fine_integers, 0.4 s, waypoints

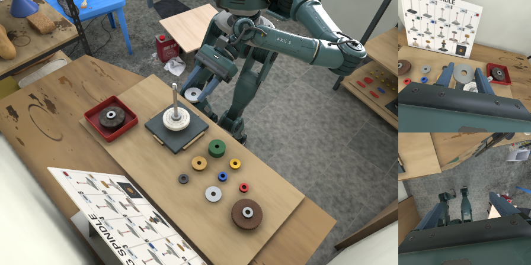R 369 -194 261, 0 0 -100, 0 -100 0, 110. L 560 239 251, 86 -6 -50, -7 -100 0, 49. Base. Camera 975 597 857, -44 -35 -83, -66 75 3
36855,-19388,26055,31412,-1,0,11000,56037,23900,25116,26916,-1020,15476,4881,0,0,0

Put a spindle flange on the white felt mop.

36845,-19399,26053,31420,0,-1,11000,56059,17023,25942,26741,-1273,15476,3956,17,20,4
